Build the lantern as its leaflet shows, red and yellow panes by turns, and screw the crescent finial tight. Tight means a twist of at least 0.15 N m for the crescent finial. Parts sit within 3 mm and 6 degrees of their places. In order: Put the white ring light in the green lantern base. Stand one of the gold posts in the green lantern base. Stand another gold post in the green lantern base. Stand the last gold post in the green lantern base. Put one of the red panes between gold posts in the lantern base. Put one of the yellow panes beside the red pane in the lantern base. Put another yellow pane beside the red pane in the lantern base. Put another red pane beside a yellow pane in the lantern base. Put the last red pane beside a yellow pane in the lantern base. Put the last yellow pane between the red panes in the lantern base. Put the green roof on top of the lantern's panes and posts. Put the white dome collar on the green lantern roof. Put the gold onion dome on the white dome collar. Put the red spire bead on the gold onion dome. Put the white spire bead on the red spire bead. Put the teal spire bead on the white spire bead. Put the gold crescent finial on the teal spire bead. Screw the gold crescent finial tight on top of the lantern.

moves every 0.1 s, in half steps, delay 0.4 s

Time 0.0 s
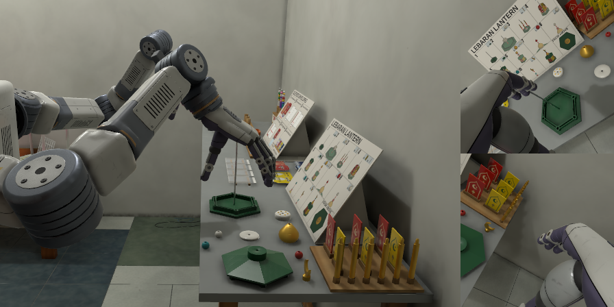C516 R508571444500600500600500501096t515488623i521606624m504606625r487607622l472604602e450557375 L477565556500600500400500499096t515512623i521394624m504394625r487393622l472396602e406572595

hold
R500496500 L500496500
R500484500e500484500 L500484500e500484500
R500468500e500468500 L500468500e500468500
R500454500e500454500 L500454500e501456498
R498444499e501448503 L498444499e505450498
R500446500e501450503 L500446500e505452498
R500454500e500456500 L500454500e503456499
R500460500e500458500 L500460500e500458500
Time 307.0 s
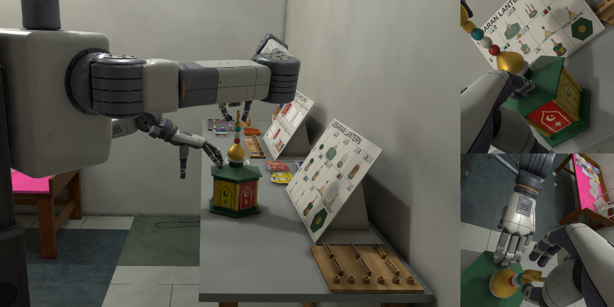C516 R509566570506600498405507531031t515524624i524571625m506570625r490540566l479539560e528528487 L484607564530595503405530494096t515512623i521394624m504394625r487393622l472396602e368591575

Rt500501500i500498500m500499500l501500500 Lm500511502
Rt500505499i500498499m500497499r500500499l501500499
Rt500497501i500501500m500501501r500499500l501500500
R500502500t500503500i500498500m500499500r500500499l500500499
R499502497t500501501i500497501m500498501r500500501l500500501 Lm501511503
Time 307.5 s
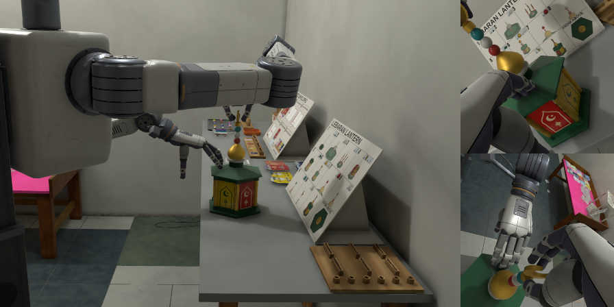C516 R510566569499600500405499532020t515529624i524565625m506565625r490540566l478539560e529530486 L484607564530595503405530494096t515512623i521394624m504394625r487393622l472396602e368591575

R500502496500504500500t500504500m500495500
R501502498500512500500t500503500i500495500m500495500e509492484
R502502501500532500500t500503499i500498499m500498499r499500500l500500499 L500520500
R501502503498560499500t500509497i499495498m500496498r500500498l500500498 Lm500512502
R501504503499578502500t501515495i499493498m500494497r500500497l500500497
R500502504499586502500t502518493i499492497m500492496r500500497e525482436
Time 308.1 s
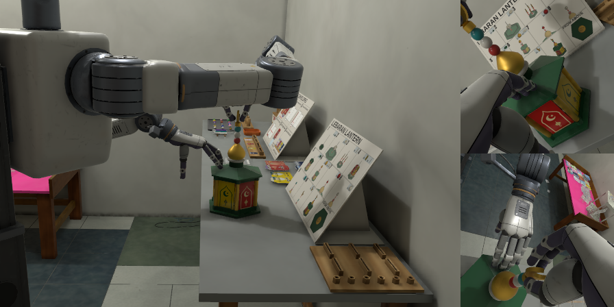C516 R510566569499600500405499532015t515533624i524562626m506562625r490540566l479539559e530531485 L484607564530595503405530494096t515512623i521394624m504393625r487393622l472396602e368591575

R499502506500586500500t502516494r500500497l501501497
R499500506500586500500t501513496m499492497r500500497
R499500506502586501500t500507498i500499500m499496499r500500497l501501498e505454469
R501500507502588501500t501508497i499499500m499495498r500500497l500500498
R501500507500588500500t501509497l500500498
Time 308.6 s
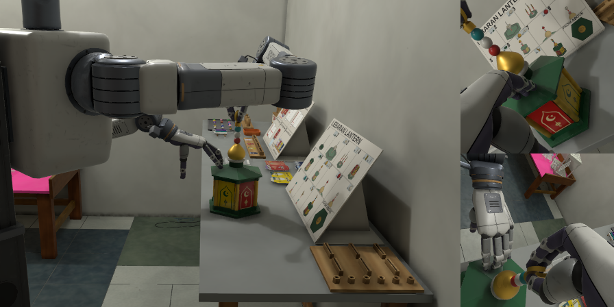C516 R510566569499600499434500575002t515539623i523555624m506558624r490540564l479539557e535528473 L484607564530595503405530493096t515512623i521394624m504394625r487393622l472396602e368591575

R502502508499588502500i499497499m500494498r500501497l500500498 Lm501511502
R502502508499588502500m500495498l500501498
R503502506498588499500t501508498i500498500
R505502507498588499500t501507498i500499500m500496498r499501499l500501499
R506502506498588499500i501500500l500501499e466474563
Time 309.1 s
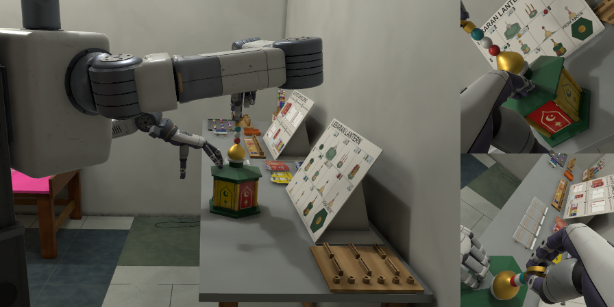C516 R509566569500600500504500600003t516538623i523555624m506558624r490540559l479540554e536518467 L484607564530595503405530493096t515512623i521394624m504394625r487393622l472396602e368591575

R506502506498588499500t501506498i500501500m500497499r500501499e461476568
R506502506497588501500t502505499m500497499r500502499e458484570
R507502504497588501500t502504499i500502501e455494571
R508502502496590500500t504505499r500501501l500499501e453502570
R508504502496590500500r500500501e451500567
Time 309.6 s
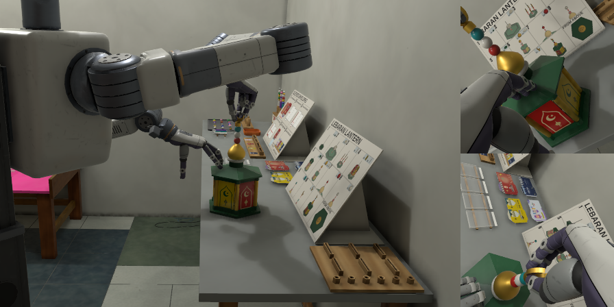C516 R509566570499600501566500575003t515537624i523554624m506558625r490541557l478541552e531511478 L484607564530595503405530493096t515512623i521394624m504394625r487393622l472396602e368591575

R508504502497590501500m499497499r500499502e445492564 Lm501511501
R507504499497588501500t504505499i500501500l501500501e442482557
R507504499497588501500m499498499r500499502l501500502e437476555
R505504498497588501500t504504499e439486551
R505502498497588501500r500499502l500499502e443500547
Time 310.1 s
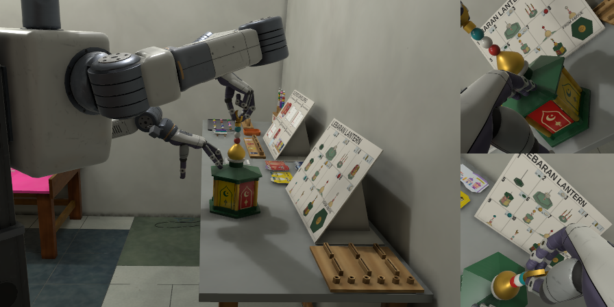C516 R510566571499600501600501508007t514535624i523556625m507559625r490543557l478541552e520509495 L484607564530595503405530493096t515512623i521394624m504393625r487393622l472396602e368591574

R505502498497570501500t505506499 Lm500512503
R503502499497536501500t506507498i500499500m500496498
R503504499499512502500t506509498r500501499l501501499
Rr500501498 L500520500m500512503
R504502502t505508498l500501498
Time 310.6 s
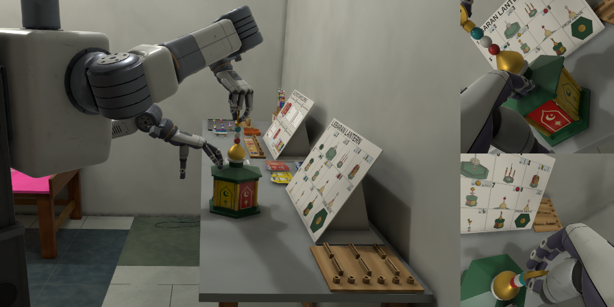C516 R511566570500600501572501431009t513534625i523557625m506560625r490541560l479541554e505506508 L484607564530596503405530493096t515512623i521394624m504393624r487393622l472396602e368591575

hold
R504502502500492500500t504506499m499497499
R504502502500454500500t501502500m500499500l501500500
R503500504500418500500t500499500i500501500m500501500r500500501l501500501e531460460 Lm500512502
R501486503499422502500t500496500i500503500m500503500
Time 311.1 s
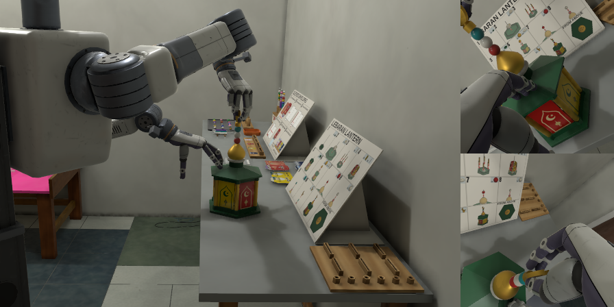C516 R511566570499600500560501420008t514534624i523556625m507560625r490542559l479541553e503507510 L484607564530595503405530494096t515512623i521394624m504393625r487393622l472396602e368591575

R501468503499448502500m500502500 Lm500513502
R500456504500462500500i500503500r500500501l500499501
R500456504500458500500t501499500i500503501r500499503l500498503
R499472502500436500500t501500500r500498503l500499504e527468453
R499490502502412501500r500498503l500499504e543474437
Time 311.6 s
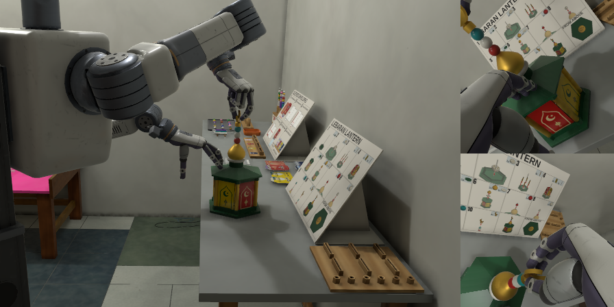C516 R511564570499600500589501455012t514533624i523558625m506561625r490542559l479541554e507501504 L484607564530595503405530494096t515512623i521394624m504394625r487393622l472396602e368591575

R497502501502398501500r500499503l500500502e554488425
R497502501501396503500t501501500l500500502
R499502502499394502500e559514420 Lm500512503
R500502500500394500500r500501502
R498504499502396501500
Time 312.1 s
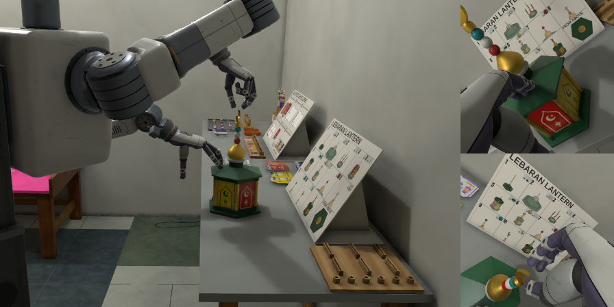C516 R510556571500600500599500510015t514531624i523561626m507562625r490540563l478539558e514494493 L484607564530595503405530494096t515512623i521394624m504394625r487393622l472396602e368590574

R501504498501394503500e548544432
R503504499501398503500
R504502500501406503500 Lm501512502
R502504501501408503500
R504504502501408503500e521582500
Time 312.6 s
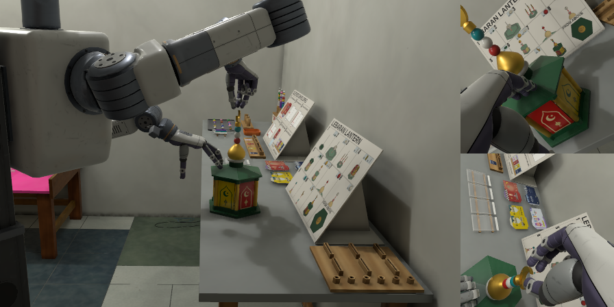C516 R509556570500600499551501586014t515532624i523561626m507562625r490540566l478539559e528498474 L484607564530595503405530494096t515512623i521394624m504393626r487393622l472396602e368591574

R504504500501406503500e513594523
R508504498501404503500 Lm500511501
R505504498502400501500i501501500
R504504500500396500500
R504510502500402500500
